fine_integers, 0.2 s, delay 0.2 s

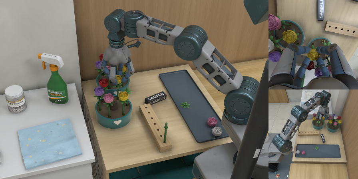R 572 356 170, 0 0 -100, -85 53 0, 35, tips 0 -27 156, 27 0 157, 0 27 157, -27 0 157. Base. Camera -561 643 1059, 74 -24 -63, -29 -96 2
57242,35560,16964,-15191,27479,-53,3498,0,-2675,15649,2664,0,15690,0,2723,15682,-2671,0,15680,0,0,0

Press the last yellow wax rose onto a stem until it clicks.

57293,35620,16362,-15184,27482,-49,2044,0,-1865,15353,1240,0,15006,0,1330,15062,-1267,0,15053,0,1,-1
